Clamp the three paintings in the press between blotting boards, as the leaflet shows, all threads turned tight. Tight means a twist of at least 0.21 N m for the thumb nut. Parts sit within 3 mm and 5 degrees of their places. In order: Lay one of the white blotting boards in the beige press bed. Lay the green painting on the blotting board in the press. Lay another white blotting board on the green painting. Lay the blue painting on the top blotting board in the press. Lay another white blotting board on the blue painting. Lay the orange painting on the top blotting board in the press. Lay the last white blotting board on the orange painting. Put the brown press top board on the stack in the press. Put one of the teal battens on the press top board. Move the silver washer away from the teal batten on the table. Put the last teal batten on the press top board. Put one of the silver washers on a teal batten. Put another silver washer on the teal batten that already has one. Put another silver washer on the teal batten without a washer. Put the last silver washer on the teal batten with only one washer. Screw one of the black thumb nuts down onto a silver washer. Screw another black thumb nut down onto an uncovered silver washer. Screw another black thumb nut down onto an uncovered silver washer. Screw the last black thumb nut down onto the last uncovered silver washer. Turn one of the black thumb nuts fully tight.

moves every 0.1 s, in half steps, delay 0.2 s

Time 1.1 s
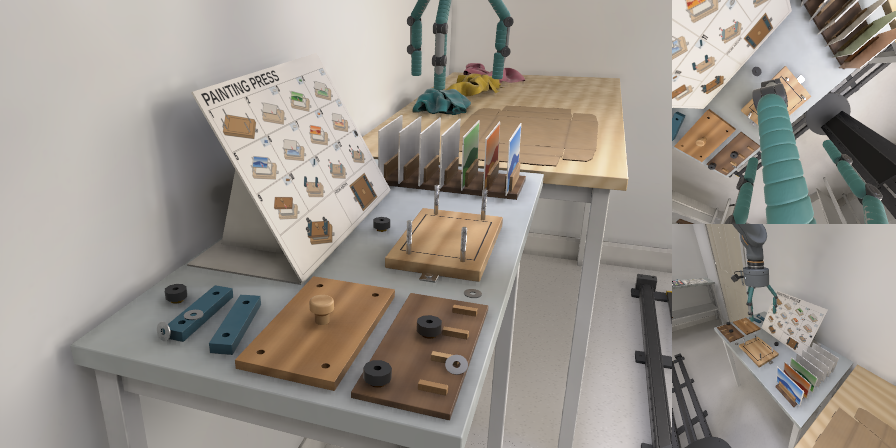C522 R543541489500600499537501593128e592436480

hold
B500496500
B500486500
B500472500
B500459500
B500449500
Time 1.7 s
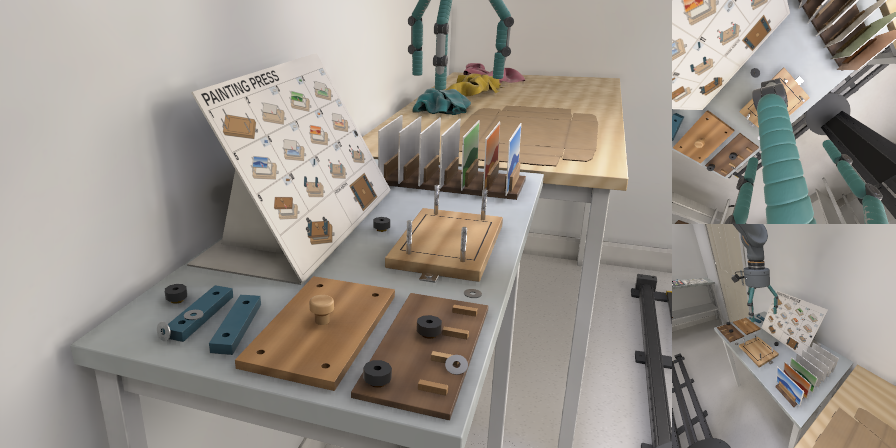C522 R544541494500600500537500593128e594436485

B500442500
B501438499
B501437499
B500441500
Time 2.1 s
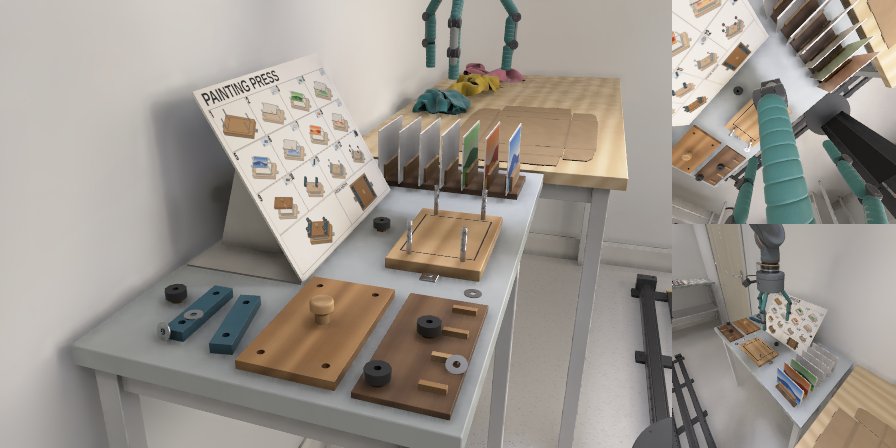C522 R554541517500600499538501593128e603436507

B500448500
B500457500
B500469500
B500483500
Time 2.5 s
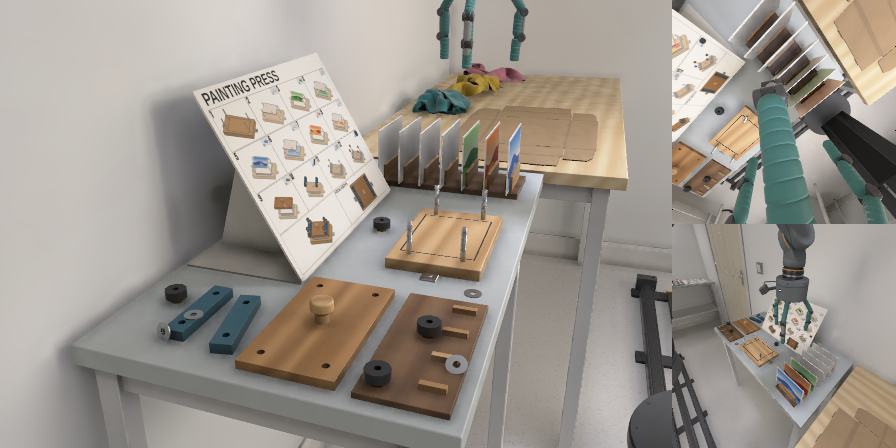C522 R562541537500600499538501593128e610436525

hold
hold
hold
hold
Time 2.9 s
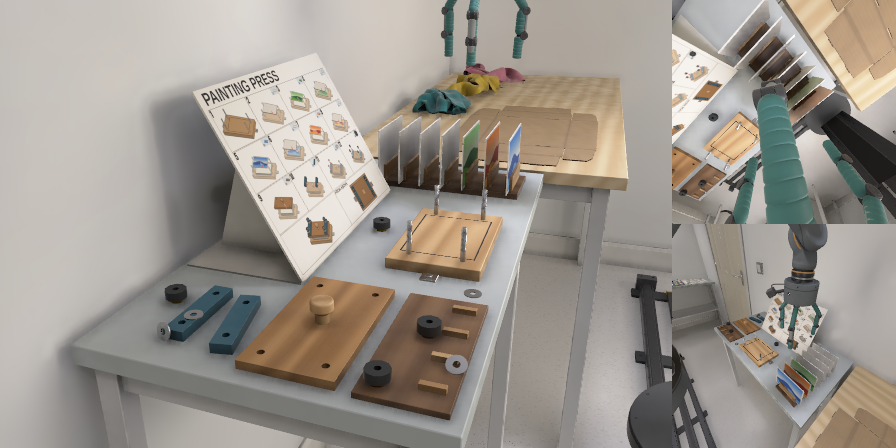C522 R564541542500600499538501593128e613436533

hold
hold
hold
hold
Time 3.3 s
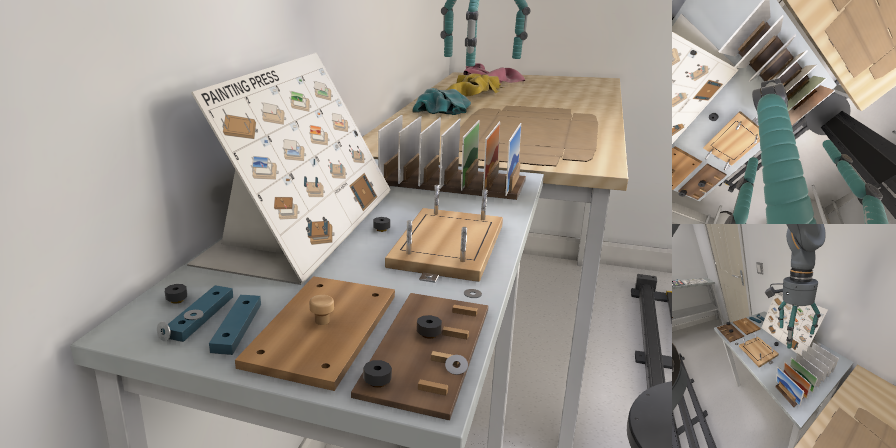C522 R564541543500600499538501593128e613436533

R500506500e500506500
R500520500e500520500
R500536500e500536500
R500548500e498544500
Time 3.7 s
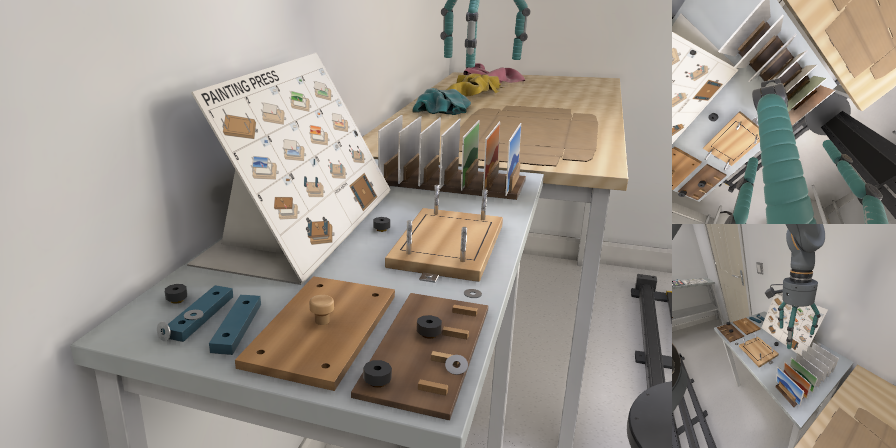C522 R564543542500600499538501593128e613438533

R500552500e496546501
R500550500e498544502
R500544500e500542500
R500538500e502540498
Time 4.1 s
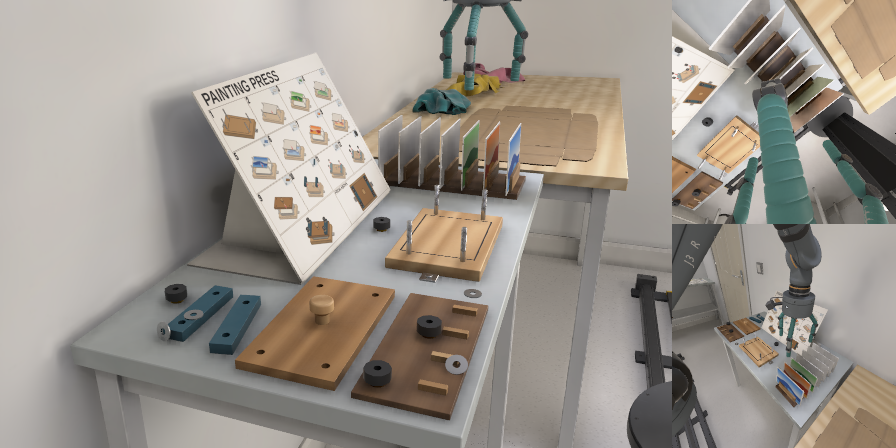C522 R564554542500600499538501593128e612448533

R500538500e500540500
R500542500e500540500
R500540500e500540500
R500540500e500540500
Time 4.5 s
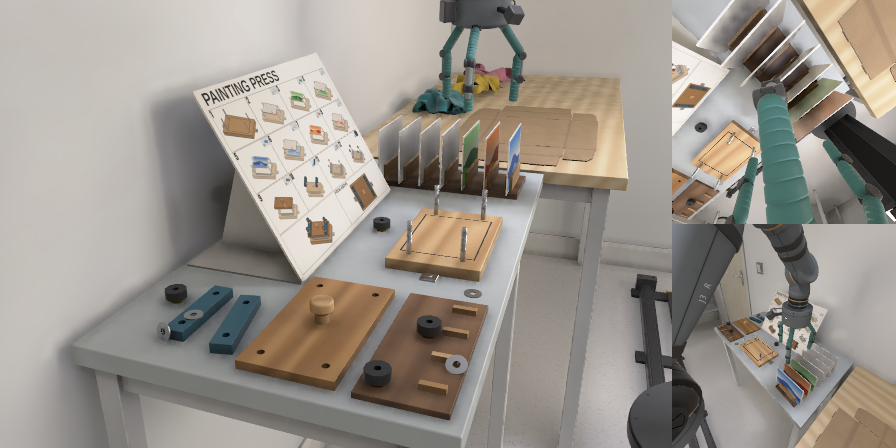C522 R564563542500600499538501593127e612457533

R500534500e502538500
R500524500e506532499
hold
hold
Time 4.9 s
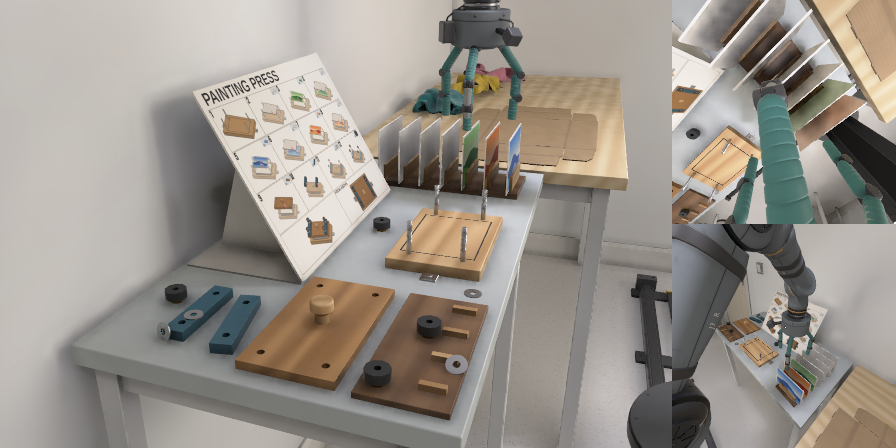C522 R564570542500600499538501593128e613465533

hold
hold
hold
R499498506500518500460
R496496512500540500460
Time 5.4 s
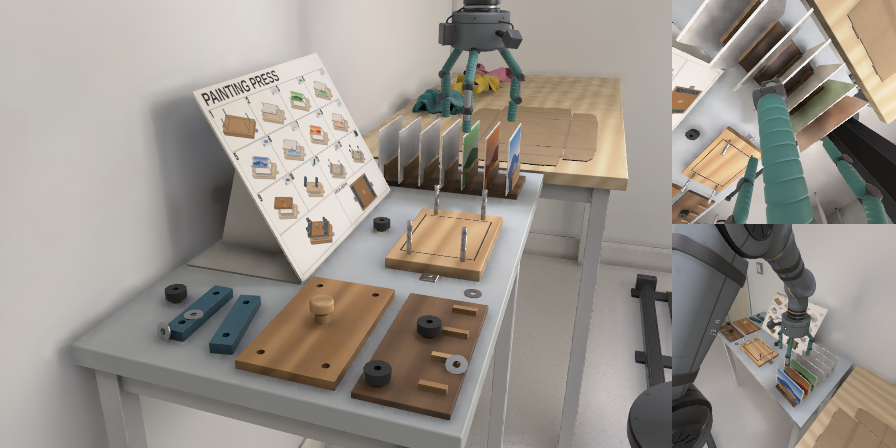C522 R564570542500600499538501593127e613465533

R494492517500564500460
R491492521500580500460
R489490523500590500460
R489490525500594500460
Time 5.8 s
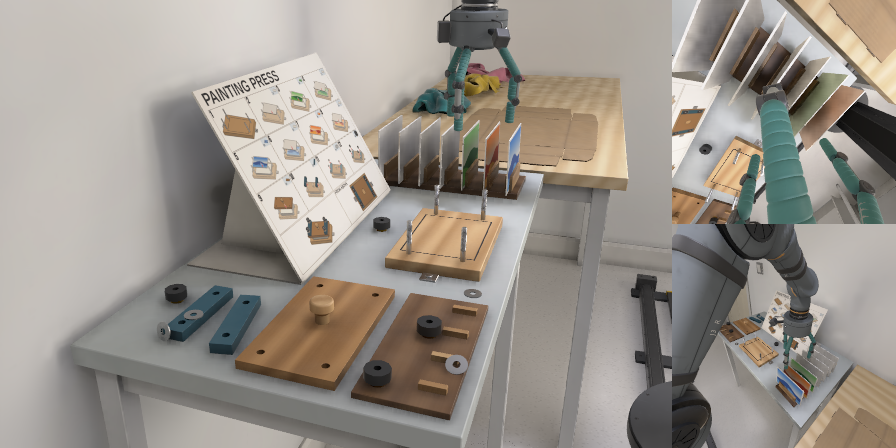C522 R563569545500600499561501579114e613465533

R490490525502594500460
R490490525502594500460
R489488525502596502460
R489488525500596502466
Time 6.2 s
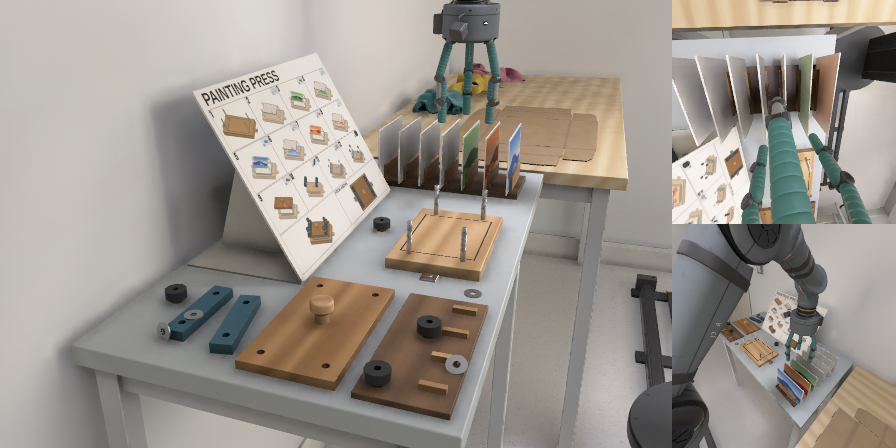C522 R561566550500600499599500514074e611467535

R490490525500594500500
R490490525502594500500
R489490523502594500500
R490490525500594500500
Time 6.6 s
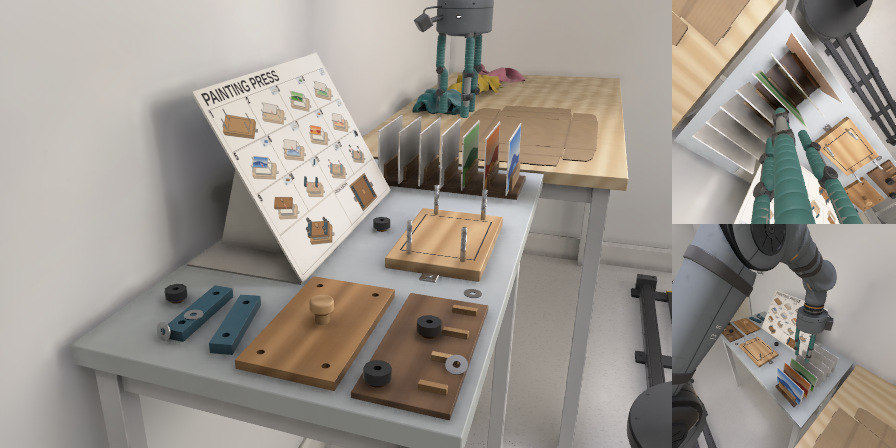C522 R558564556500600499584500446038e610469537

R490492525500592500500
R491496523502582500500
R494514513502556500500
R497530506500528502500
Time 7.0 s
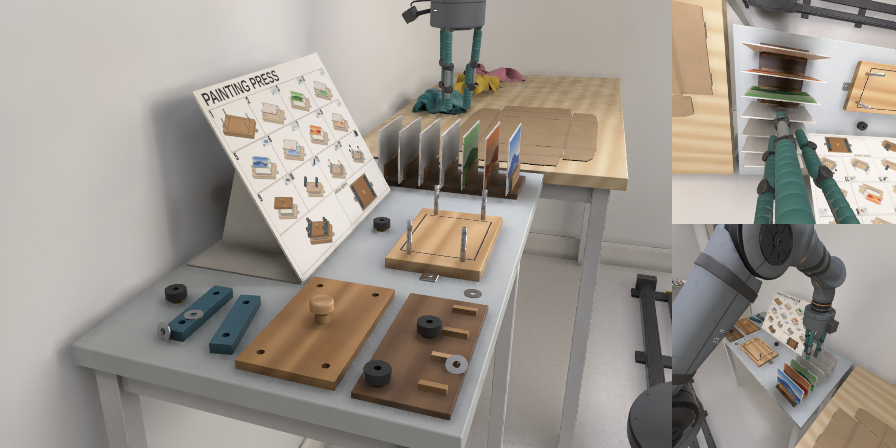C522 R556562561500600499531499405035e608472539

R500524502500510500500
R500508500
hold
hold
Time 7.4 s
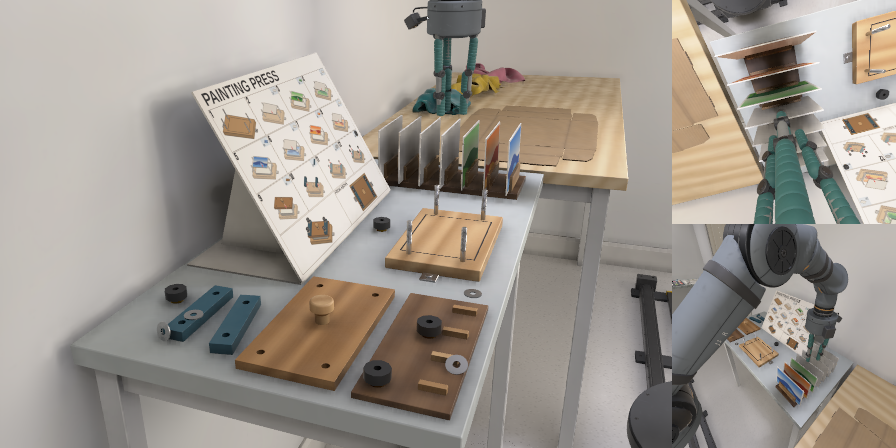C522 R556566562501600500511500401035e607474539

hold
R500522500
R502542498
R503550496
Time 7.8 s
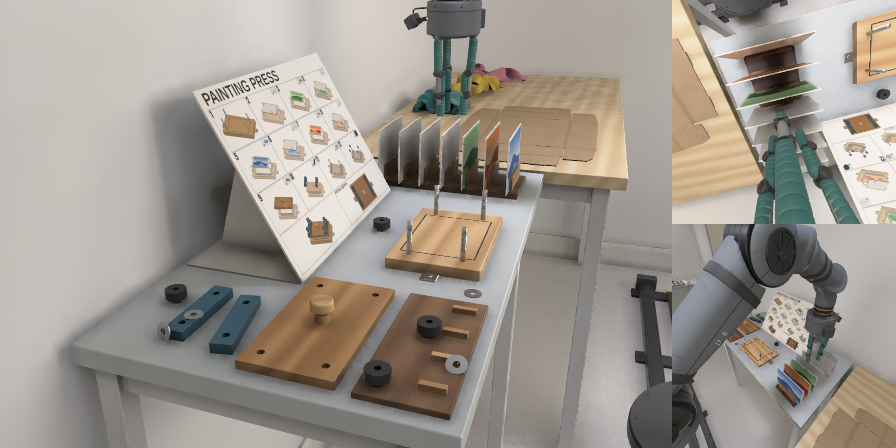C522 R556566562500600500512500401035e606475539

R501542496500498502500
R500526498
hold
R500500500
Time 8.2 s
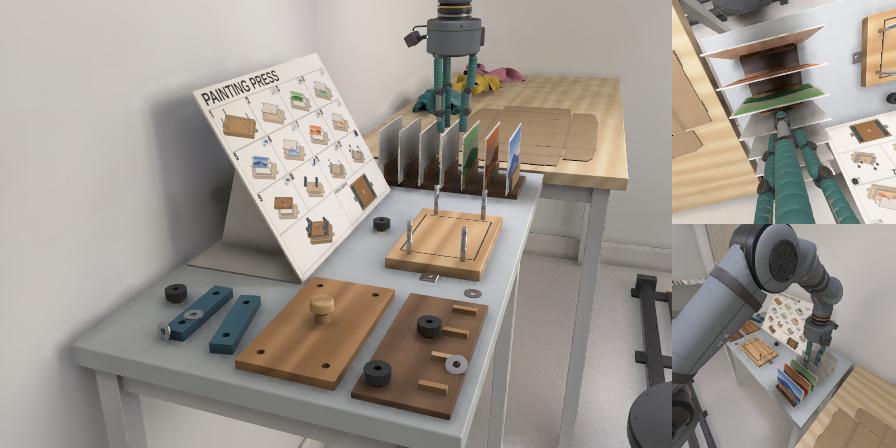C522 R556576561500600500512500401035e605478539

hold
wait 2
R500500500500500500464
hold
hold
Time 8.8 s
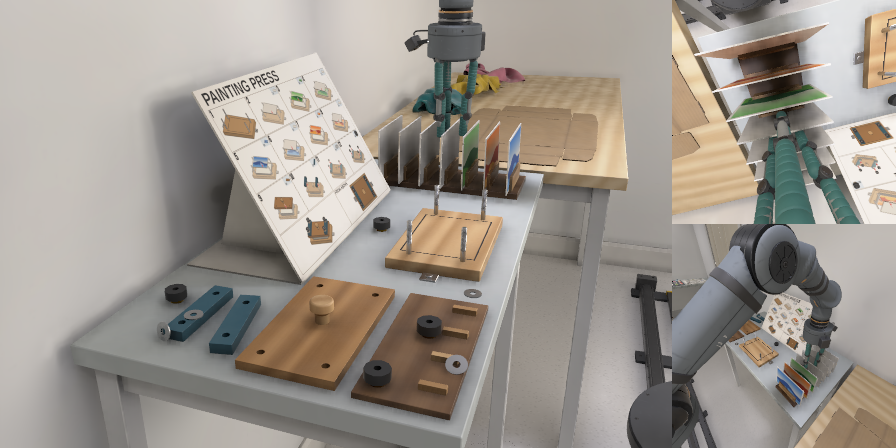C522 R556576562500600500512500401035e605477539

hold
hold
hold
hold
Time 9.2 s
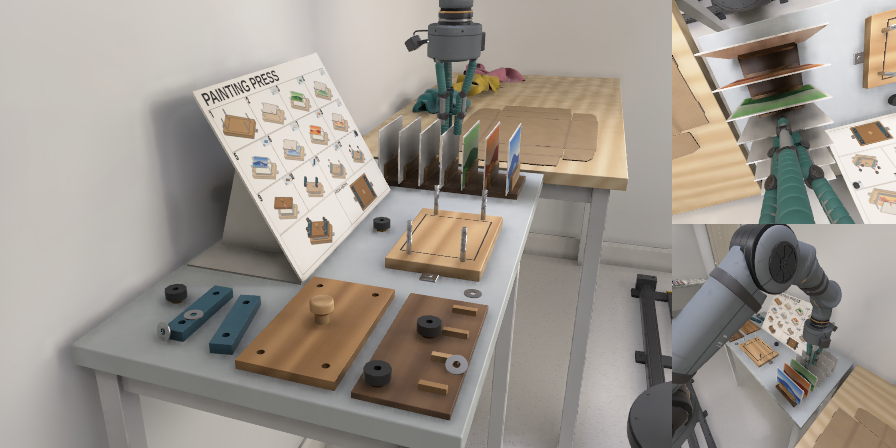C522 R556577561500600500512500401008e605477539

hold
hold
hold
R508500497
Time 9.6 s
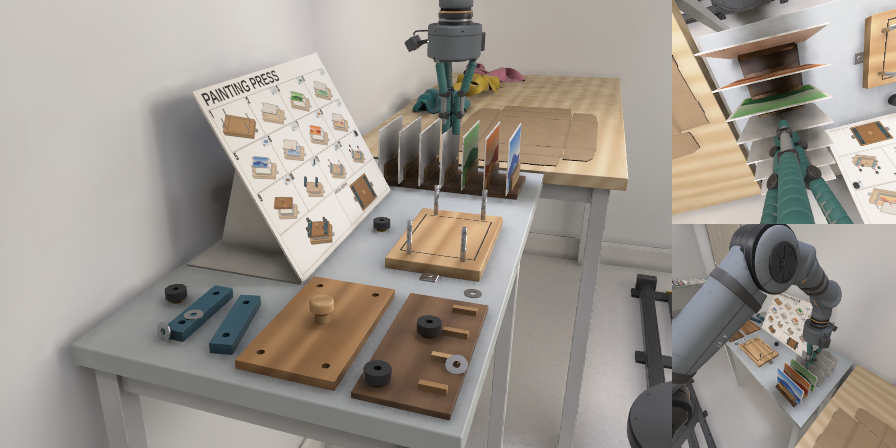C522 R556577561500600500512500401007e605477539

R526500489
R543500482
R549500479
R545494482
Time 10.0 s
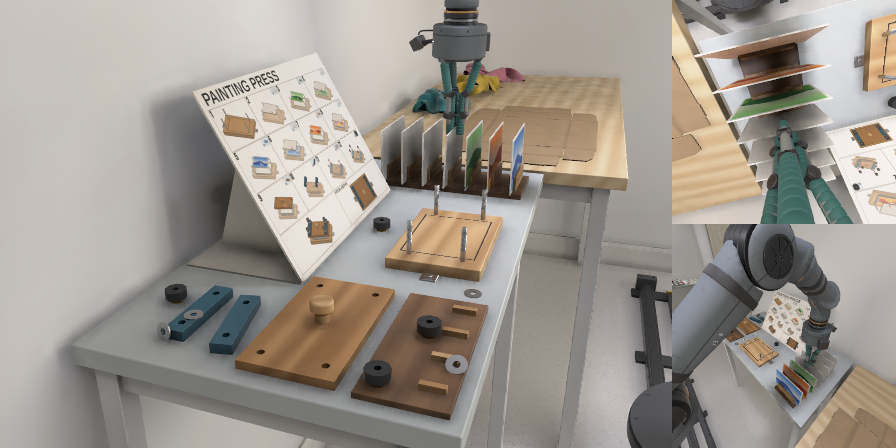C522 R561577560499600500512500401007e608474537

R538486485
R527462483
R509430479
R486424458
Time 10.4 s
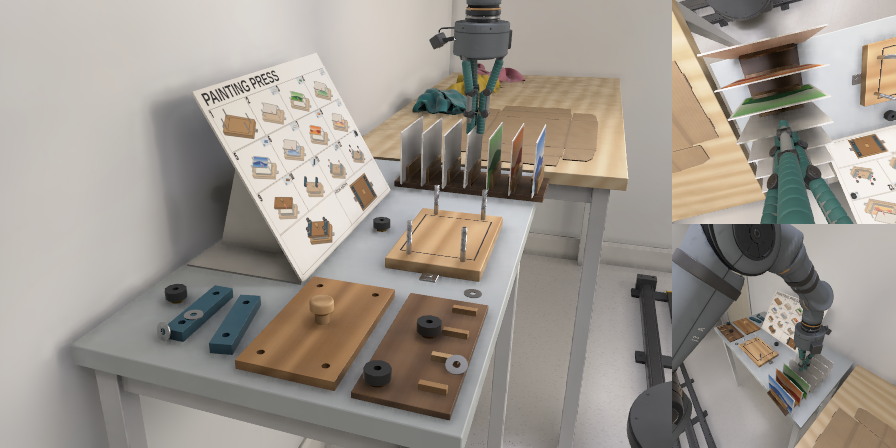C522 R569573556499600500512500401007e615468533

R466444423
R456466397
R451474386
R455474389504490503500
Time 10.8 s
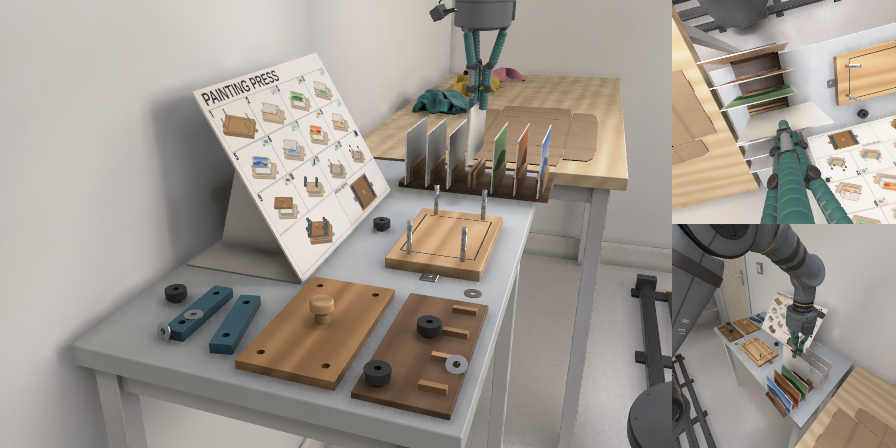C522 R564561545500600500512500401007e617465527

R460472394507472505500
R472474409515448510500
R487480434520426513500
R497482451524412513500
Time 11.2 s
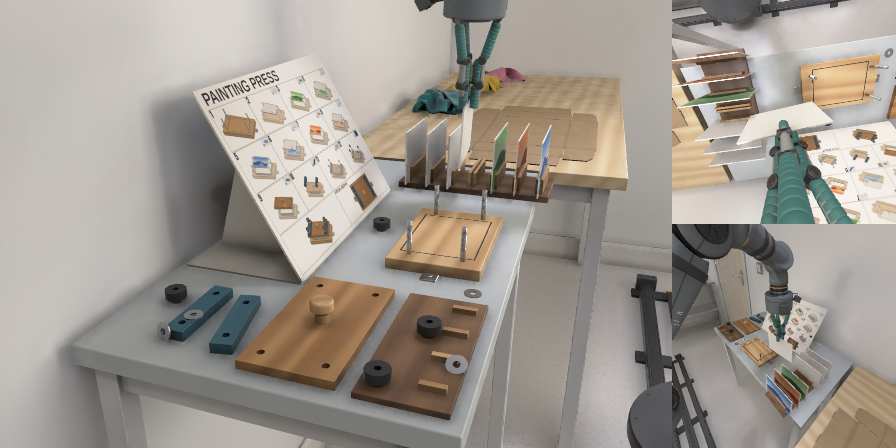C522 R555555519496600506533507406007e615466510

R500484458526410514500
R498486455527410512500
R498490453529410510500
R500494456533412509500
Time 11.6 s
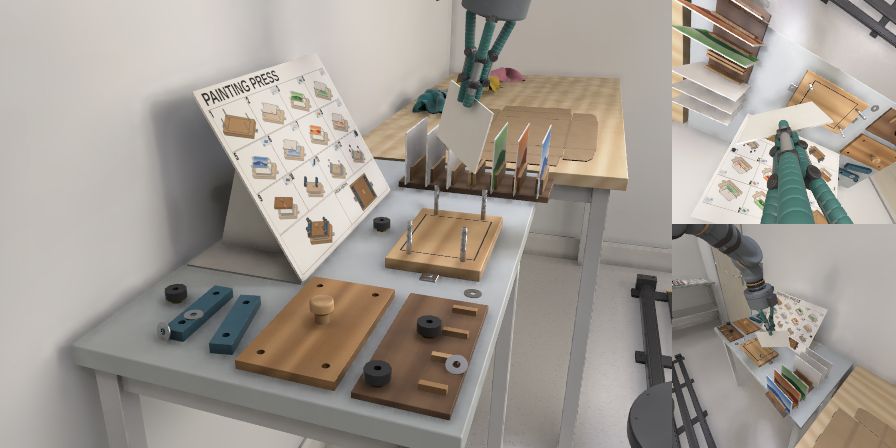C522 R554551509478596517581527448007e626460501

R500496456538414505500
R500500454544416502500
R500508454548418501500
R500512454553420499500
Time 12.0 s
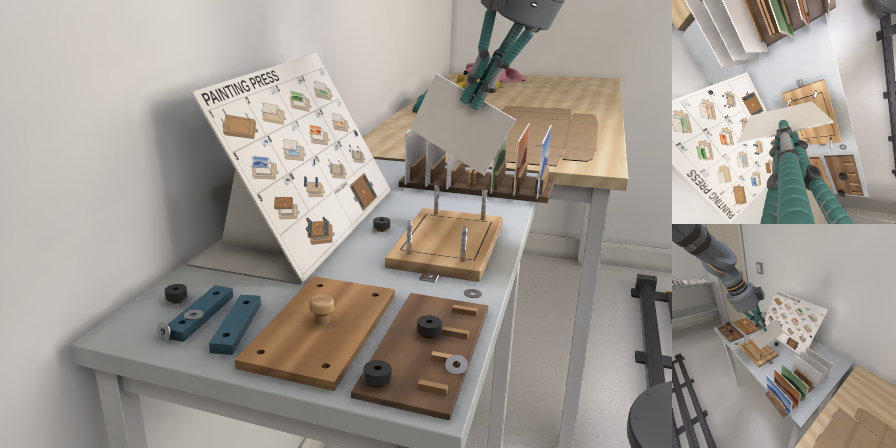C522 R554550501463590522593536508007e633457496

R500512454555422499500
R498514453555424499500
R498520453557426500500
R500530458558430502500
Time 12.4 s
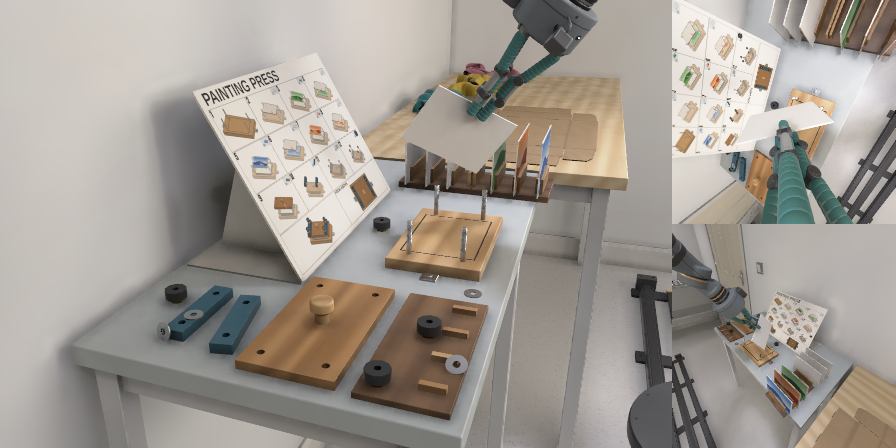C522 R554554490446579529564516576007e637458485

R500544460560438506500
R497556461557446508500
R495570463553454509500
R496580469545464510500
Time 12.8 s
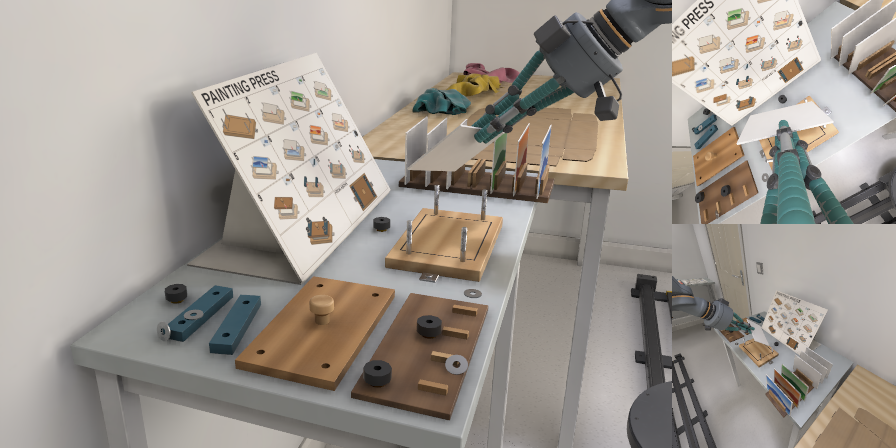C522 R554563482430565531522478595007e633464473

R499578482525480508500e455582443
R499568492510492503500
R500556500502498500500
R498544502
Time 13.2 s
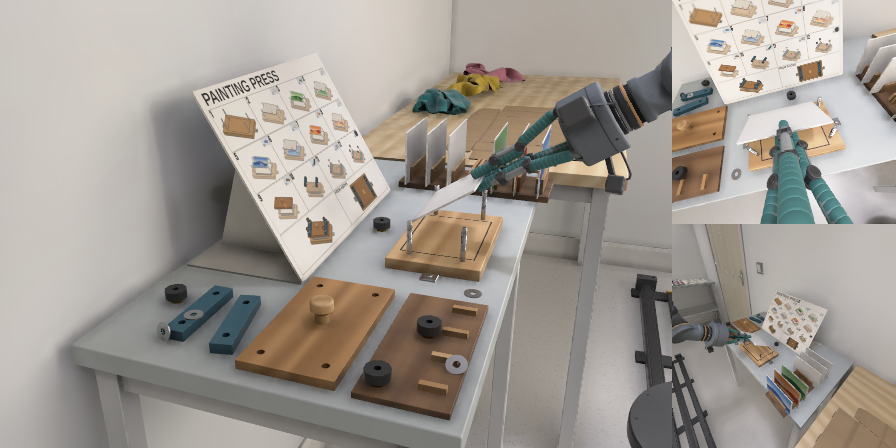C522 R554579478422554532508458590007e623481460

R497526504
R500506500
hold
hold
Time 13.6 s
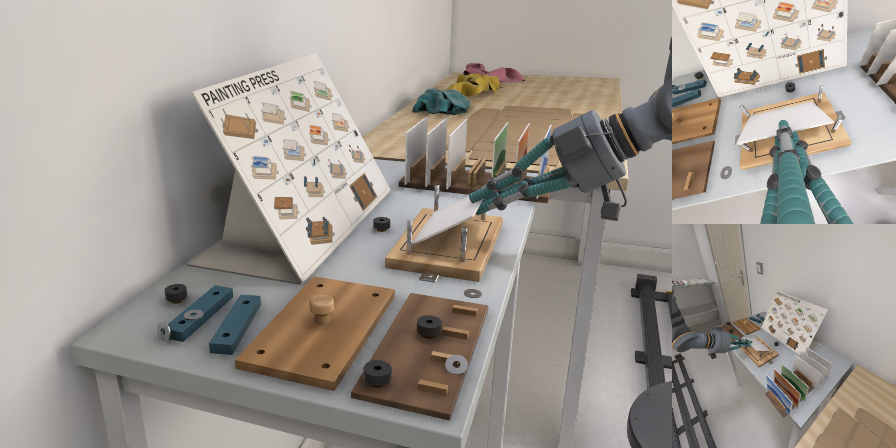C522 R554585478422554532507458590007e620486458

R499508508
R500514514500500498500
R500510512
hold
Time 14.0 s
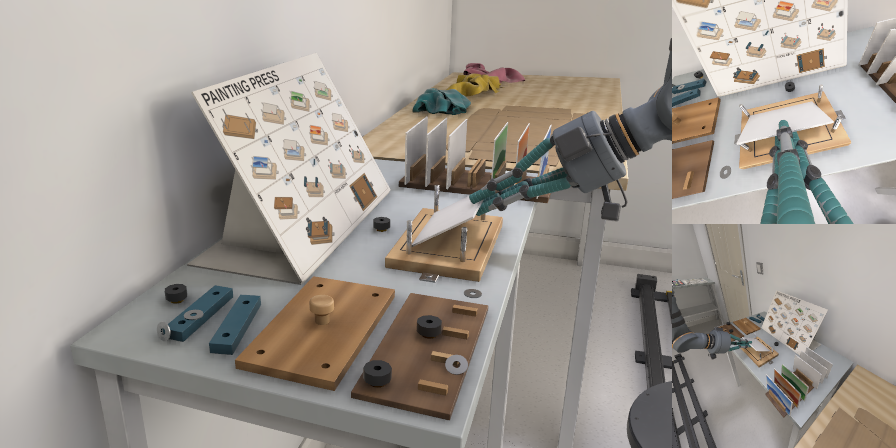C522 R554586479422555532507458590007e619487459

hold
R500500500
R500500500500500500519
R500500500
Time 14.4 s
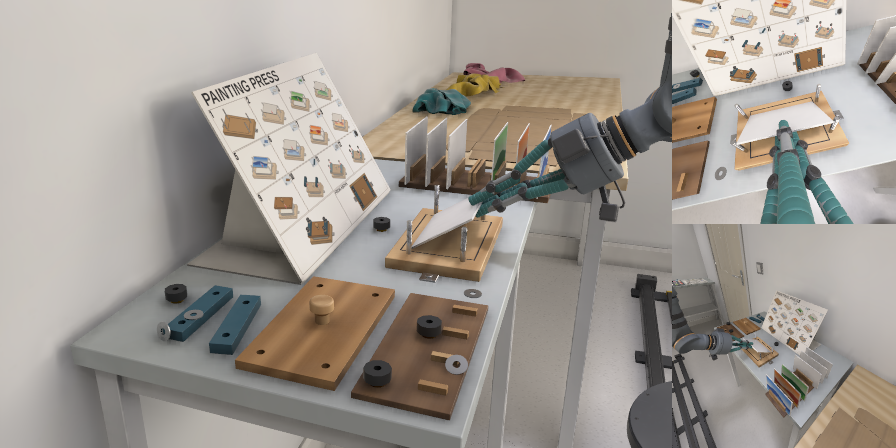C522 R554587480423555532507458590007e618487459

hold
hold
hold
hold
